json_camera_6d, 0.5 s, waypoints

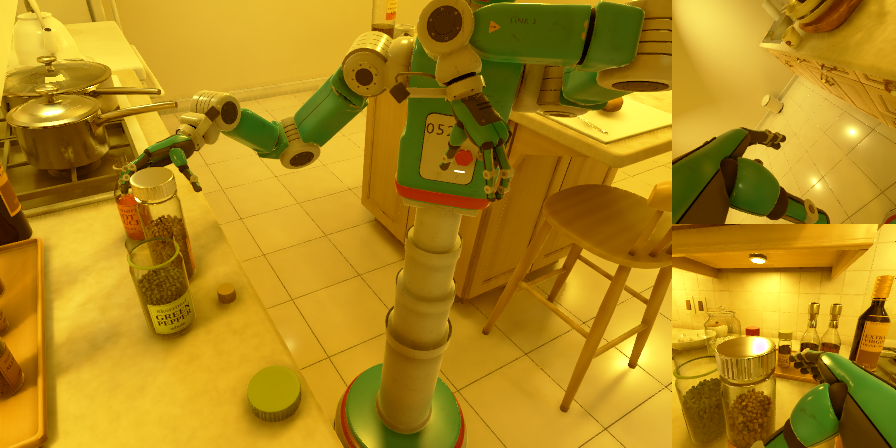R -244 -49 624, 12 94 -32, -93 0 -36, 63, tips 10 -17 77, 14 78 77, 2 79 78, -9 79 75, -18 76 62. L 153 -52 512, -2 81 59, -55 -50 67, 63, tips 10 8 81, 16 -69 82, 4 -70 83, -7 -27 44, -15 -25 40. Camera 463, 2 -81 -59
{"right": {"position": [-0.244, -0.049, 0.624], "rotation": [0.335, -0.341, -0.878, -0.934, 0.002, -0.357], "gripper": 0.063, "thumb": [0.010, -0.017, 0.077], "index": [0.014, 0.078, 0.077], "middle": [0.002, 0.079, 0.078], "ring": [-0.009, 0.079, 0.075], "little": [-0.018, 0.076, 0.062]}, "left": {"position": [0.153, -0.052, 0.512], "rotation": [-0.836, 0.311, -0.452, -0.549, -0.501, 0.669], "gripper": 0.063, "thumb": [0.010, 0.008, 0.081], "index": [0.016, -0.069, 0.082], "middle": [0.004, -0.070, 0.083], "ring": [-0.007, -0.027, 0.044], "little": [-0.015, -0.025, 0.040]}}

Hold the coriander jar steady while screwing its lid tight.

{"right": {"position": [-0.237, 0.003, 0.620], "rotation": [0.088, -0.765, -0.638, -0.996, -0.069, -0.054], "gripper": 0.063, "thumb": [0.009, -0.016, 0.077], "index": [0.014, 0.078, 0.077], "middle": [0.002, 0.079, 0.078], "ring": [-0.009, 0.078, 0.076], "little": [-0.019, 0.076, 0.062]}, "left": {"position": [0.152, -0.052, 0.511], "rotation": [-0.835, 0.312, -0.453, -0.549, -0.500, 0.669], "gripper": 0.063, "thumb": [0.010, 0.008, 0.081], "index": [0.016, -0.069, 0.082], "middle": [0.003, -0.070, 0.083], "ring": [-0.007, -0.027, 0.044], "little": [-0.014, -0.025, 0.040]}}
